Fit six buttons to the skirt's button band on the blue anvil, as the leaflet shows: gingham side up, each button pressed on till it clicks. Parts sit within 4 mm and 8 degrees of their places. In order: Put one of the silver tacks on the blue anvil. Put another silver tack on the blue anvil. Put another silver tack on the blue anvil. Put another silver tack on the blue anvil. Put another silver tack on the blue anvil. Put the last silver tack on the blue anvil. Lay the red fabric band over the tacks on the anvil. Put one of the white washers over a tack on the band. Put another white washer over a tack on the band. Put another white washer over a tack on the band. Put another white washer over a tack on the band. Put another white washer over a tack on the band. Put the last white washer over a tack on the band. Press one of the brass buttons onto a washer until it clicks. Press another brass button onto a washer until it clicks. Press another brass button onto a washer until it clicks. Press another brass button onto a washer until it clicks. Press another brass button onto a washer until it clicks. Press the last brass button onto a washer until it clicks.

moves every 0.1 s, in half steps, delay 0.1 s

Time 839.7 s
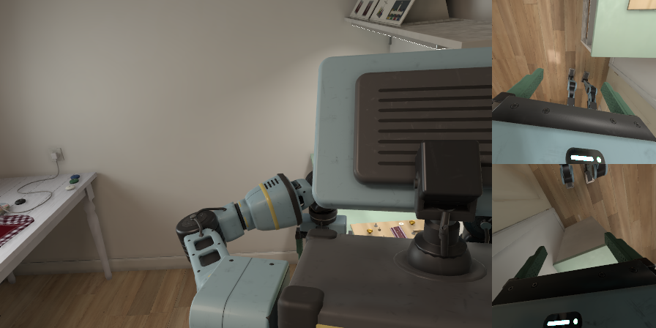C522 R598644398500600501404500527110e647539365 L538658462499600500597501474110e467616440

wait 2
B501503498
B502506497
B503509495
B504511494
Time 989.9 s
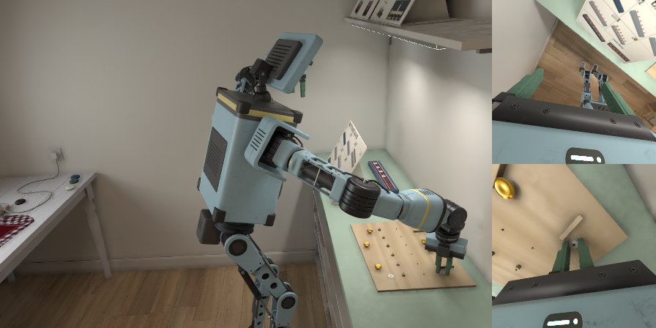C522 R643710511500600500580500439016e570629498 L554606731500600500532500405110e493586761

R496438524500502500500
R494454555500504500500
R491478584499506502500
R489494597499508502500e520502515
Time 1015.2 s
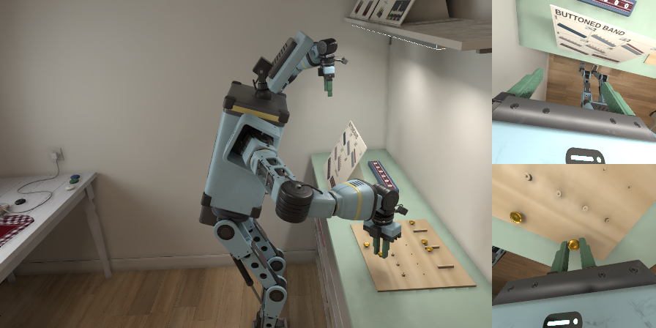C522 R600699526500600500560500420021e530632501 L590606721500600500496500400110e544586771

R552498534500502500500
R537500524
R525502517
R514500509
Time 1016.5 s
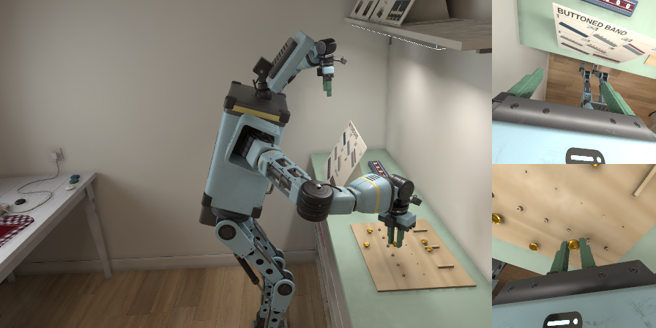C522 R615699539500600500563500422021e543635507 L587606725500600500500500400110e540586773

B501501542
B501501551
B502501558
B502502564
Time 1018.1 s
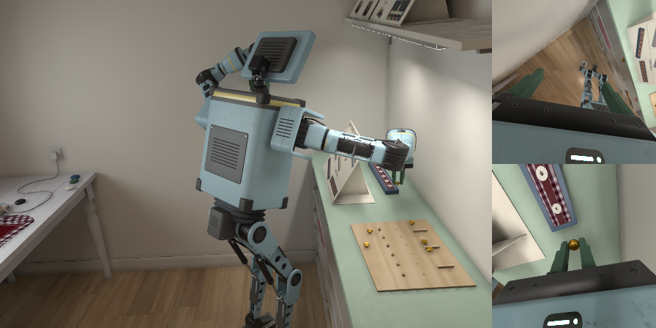C522 R653699655500600500599500487021e623635584 L504606771500600500569500428110e436586772

B501500524
B501500513
hold
hold
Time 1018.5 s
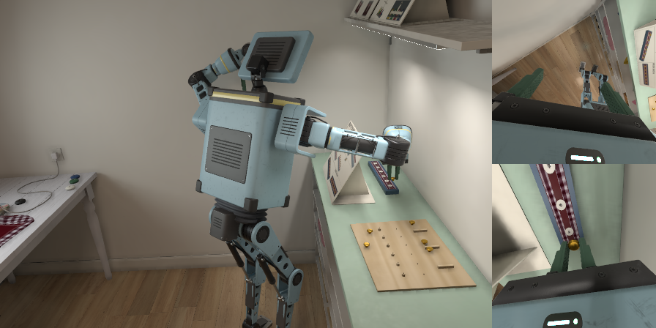C522 R652699663500600500600500492021e626635591 L498606771500600500572500431110e430586770

hold
R500500500
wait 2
R493512510
R488522520
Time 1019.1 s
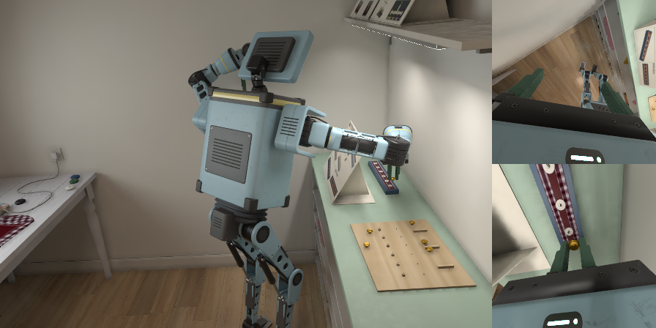C522 R652699663500600500600500492021e626635591 L498606771500600500572500431110e430586770

R491524517
R496520507
R497512503
hold
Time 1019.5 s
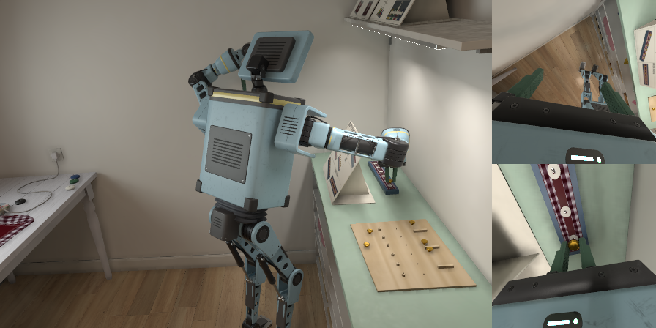C522 R650704666500600500600500492021e626638593 L498606771500600500572500431110e430586770

hold
hold
R501506499
R501512499501500499500
R500514500
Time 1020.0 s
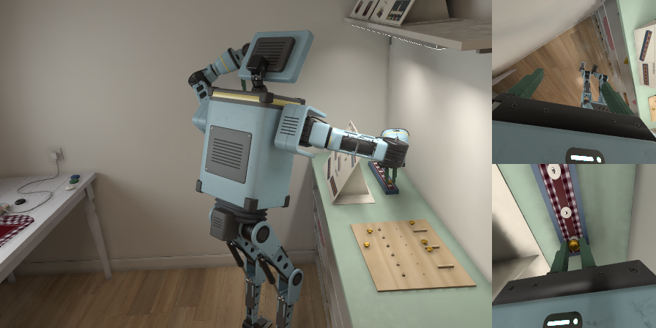C522 R651705666500600500600500492021e626638593 L498606771500600500572500431110e430586770

R500512500
R500512500
R500514500
hold
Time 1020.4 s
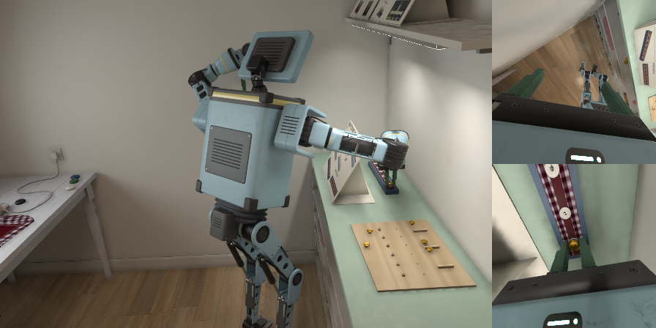C522 R651706666501600501600499492021e626639593 L498606771500600500572500431110e430586770

R501514499
hold
hold
R501506499
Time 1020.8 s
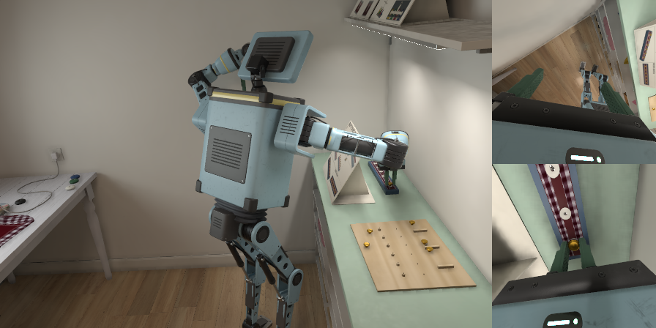C522 R651707666500600501600500492021e626639593 L498606771500600500572500431110e430586770

R500500497497500500510
R501498499
R500498500500500500500
hold
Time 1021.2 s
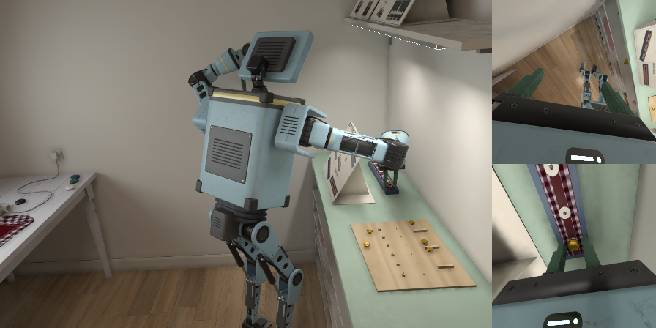C522 R651706666500600500600500492031e626639594 L498606771499600500572500431110e430586770

hold
hold
R500484500
R501466496
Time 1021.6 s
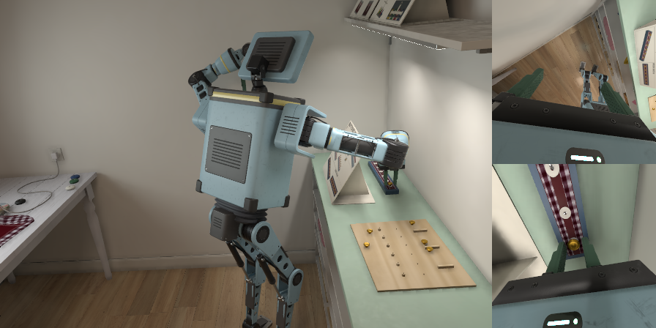C522 R650706666500600500600500492031e626638593 L498606771500600500572500431110e430586770

R499460473
R497468445
R496484418
R496496401
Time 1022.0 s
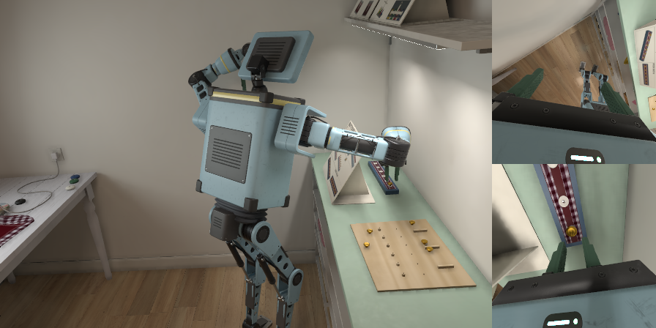C522 R650698658501600500600499492031e624633582 L498606771500600500572500431110e430586770

R496500395
R495500394
R495500394
R496500392
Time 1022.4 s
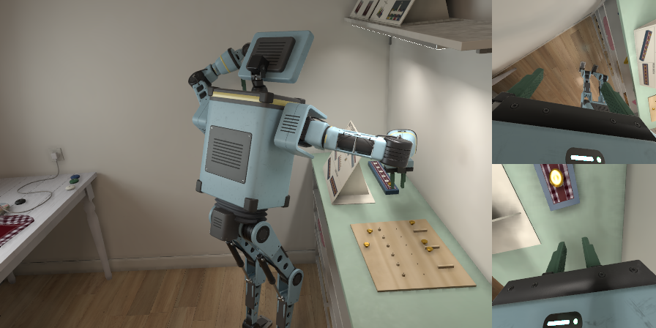C522 R650698635501600500600499492031e617624564 L498606771500600500572500431110e430586770

R496500392
R496500395
R496500395
R495500394501500501500
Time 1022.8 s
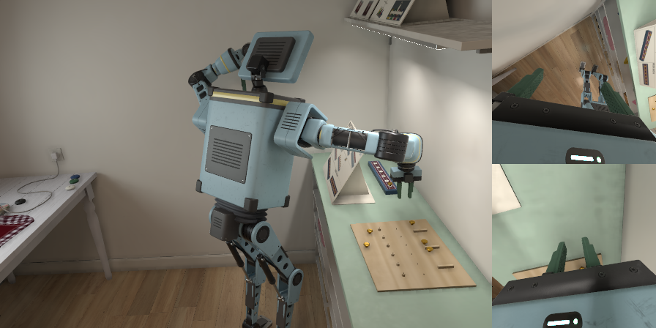C522 R649698611501600500600499492031e607612550 L498606771500600500572500431110e430586770

R496498392e451454458
R498500394
R498500394
R495500394
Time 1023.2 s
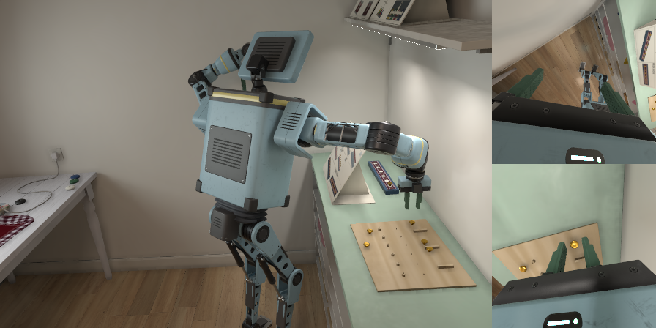C522 R648698587500600501600500492031e597602542 L498606771500600500572500431110e430586770

R496498395
R496500392
R496504392
R496508395e472496485
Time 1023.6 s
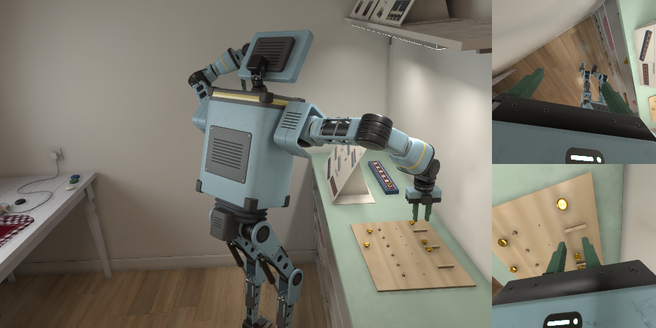C522 R647698564500600501600500492031e590596539 L498606771500600500572500431110e430586770

R498514405e479506487
R496520418
R497522436
R498518458
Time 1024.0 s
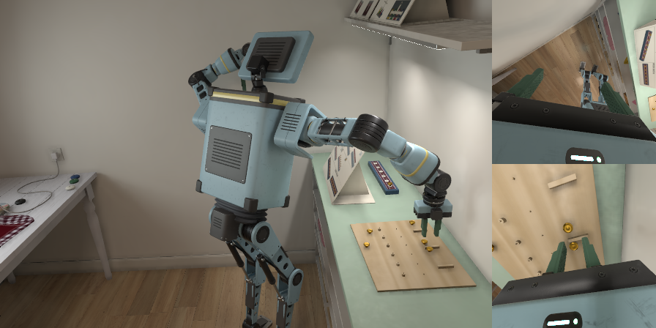C522 R646702544500600501600500492031e587598537 L498606771500600500572500431110e430586770

R500510477
hold
hold
hold
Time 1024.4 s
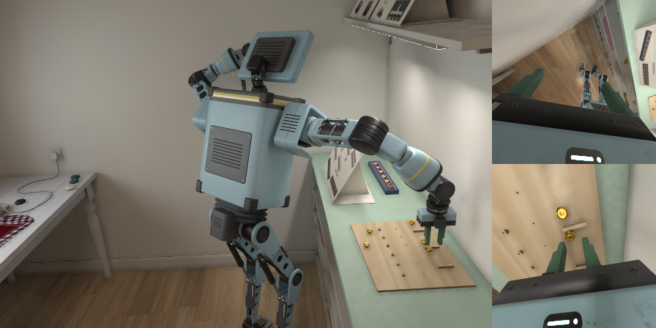C522 R646704540500600501600500493031e587599537 L498606771500600500572500431110e430586770

R493510504
R489520508
R491526505
R496526501
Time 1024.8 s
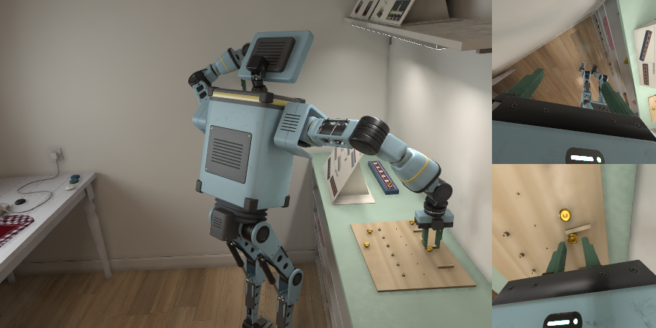C522 R645707541500600501600500493031e588600537 L498606771500600500572500431110e430586770

R497524500
R501518501
hold
hold
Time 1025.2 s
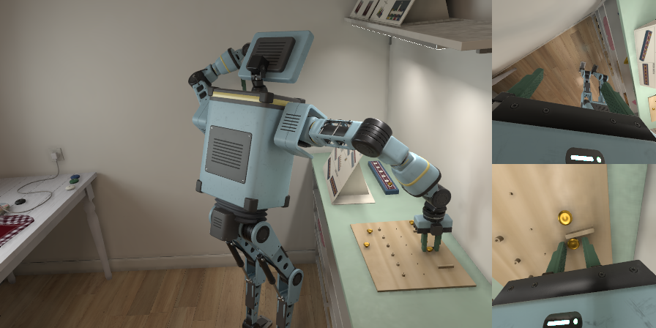C522 R645711541500600501600500493031e590601538 L498606771500600500572500431110e430586770

R499500499499500499469
hold
R500500500
hold
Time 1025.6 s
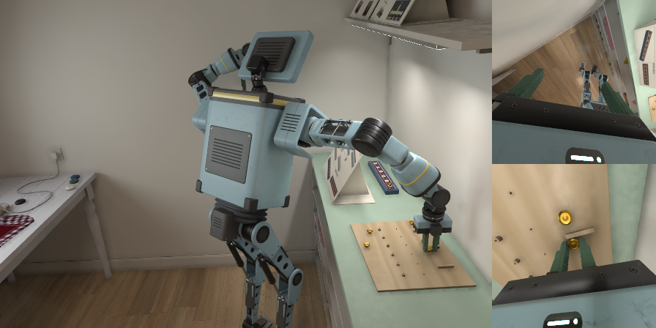C522 R645711541501600500600499493021e590601538 L498606771500600500572500431110e430586770

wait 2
R500482500
R500462503
R501446516
R501442535501500501500e477476494
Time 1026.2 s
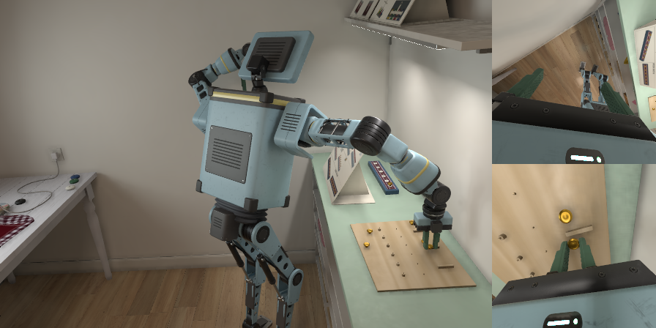C522 R645706541501600500600499493021e587597537 L498606771500600500572500431110e430586770

R503458567e494486500
R505484595e514496509
R505498606e528506515
R506502608e532514516
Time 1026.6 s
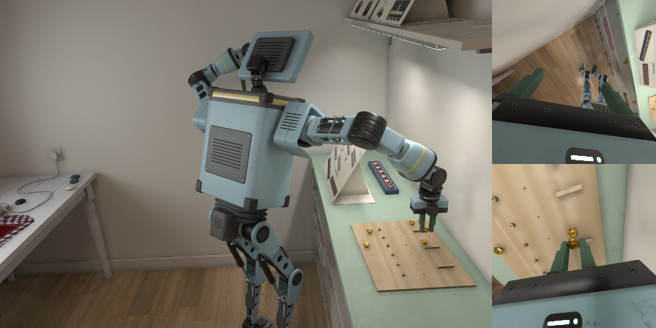C522 R645699558500600500600500493021e589596538 L498606771500600500572500431110e430586770

R505500606e535520516
R505500609e538528519
R506500608500498500500
R505502609
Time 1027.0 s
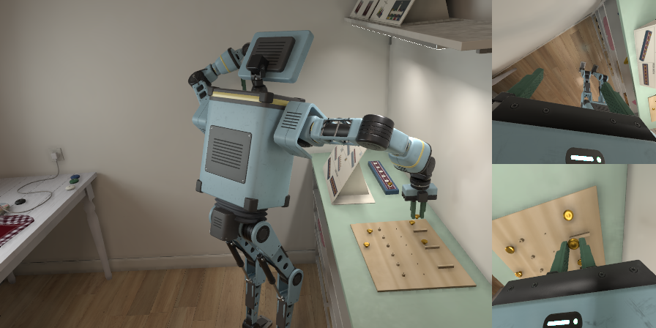C522 R647699585500600500600500493021e597601543 L498606771499600500572500431110e430587770

R506500608
R505500606
R505500606
R505500609
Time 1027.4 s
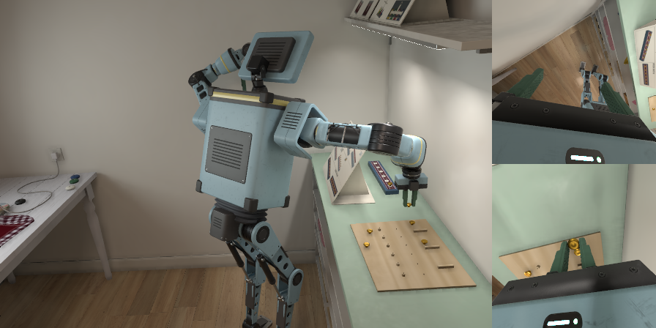C522 R648698605500600500600500493021e607612550 L498606771500600500572500431110e430586770

R506502608
R506502608
R506500608
R505500606e541548577
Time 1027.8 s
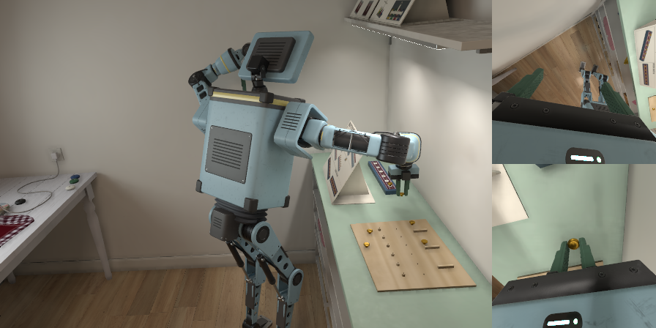C522 R649699632500600501600500493021e617625564 L498606771499600500572500431110e430586770

R506500608500498500500
R506500608
R505502606
R505500606
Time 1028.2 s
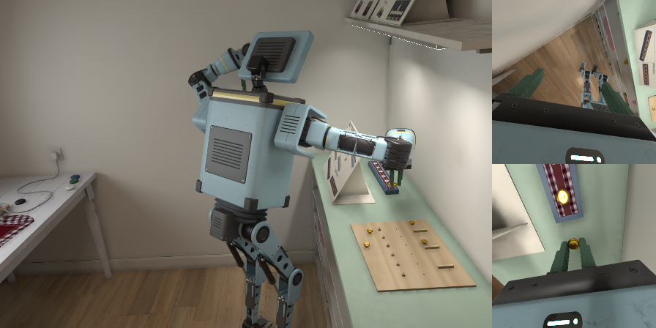C522 R650699656499600500600501494021e624634583 L498606771499600500572500431110e430586770

R505498601
R505500589
R503500567
R503500547
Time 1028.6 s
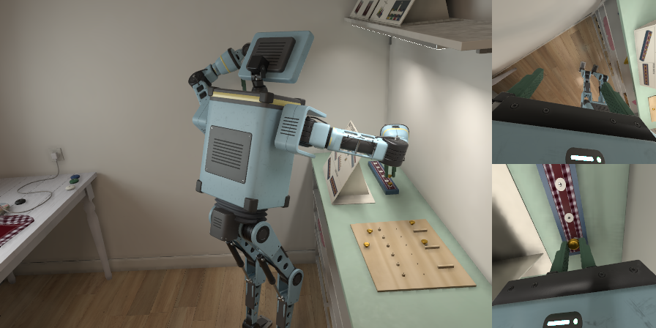C522 R651699674499600500600501493021e627639601 L498606771499600500572500431110e430586770

R502500523
hold
hold
hold
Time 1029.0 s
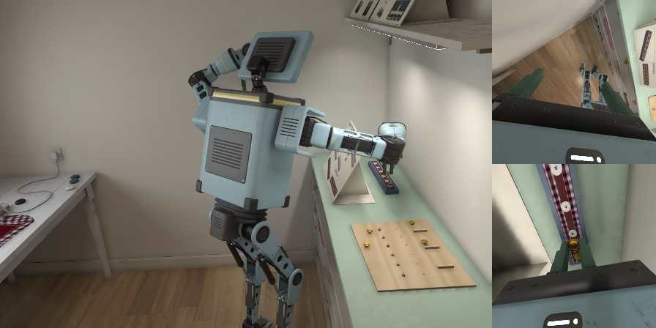C522 R651698678500600501600500493021e627639604 L498606771500600500572500431110e430586770

hold
R499518504
R497534506
R497534506
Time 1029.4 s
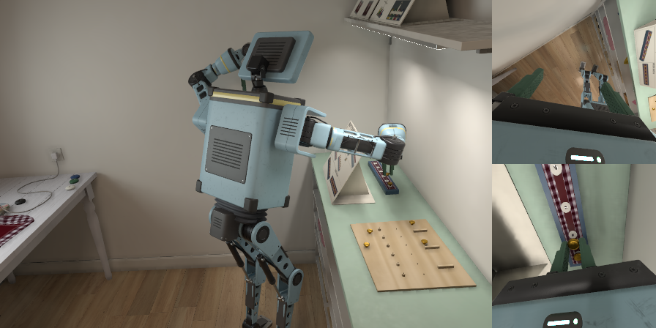C522 R651702679499600500600501493021e626641605 L498606771500600500572500431110e430586770

R499524504
R500518500
R500514500
R500514500
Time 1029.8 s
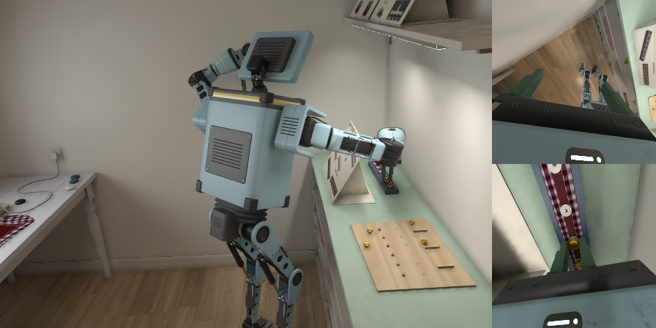C522 R651706679500600501600500494021e626642606 L498606771500600500572500431110e430586770

R500516500
R499516499499500499500
hold
hold
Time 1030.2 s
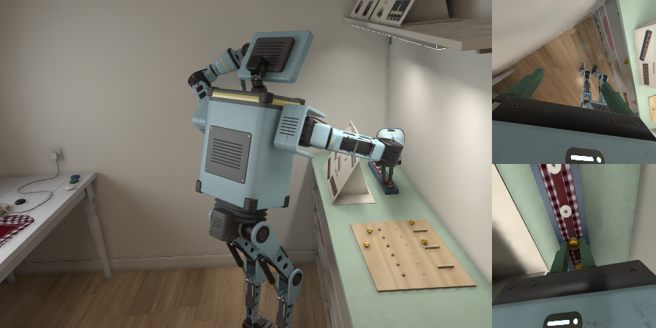C522 R651707679501600501600499493021e626642606 L498606771500600500572500431110e430586770

hold
R500506497
R500500497499500501510
hold
hold
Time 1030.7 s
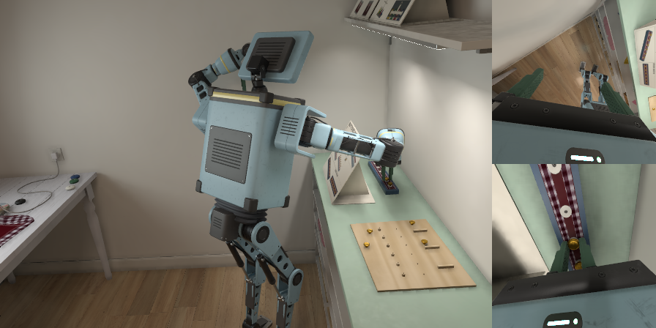C522 R651707679500600500600500493031e626642606 L498606771499600500572500431110e430587770

R500498500
hold
hold
hold
R500482500
